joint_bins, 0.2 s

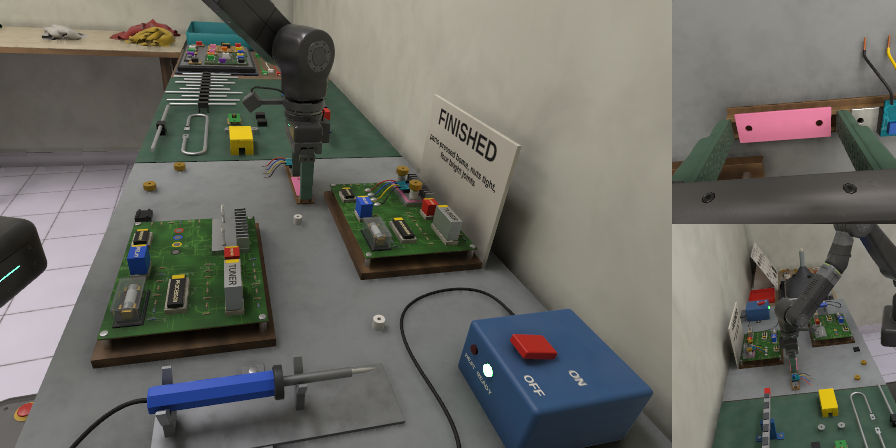R joints -48 55 75 0 50 28, 488 384 23, 0 0 -100, -34 94 0, 87. Torso joints 428. Base. Camera 613 -329 361, -7 86 -51, 99 12 7

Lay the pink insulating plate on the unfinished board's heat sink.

128 128 128 128 128 128 110 128 128 128 128
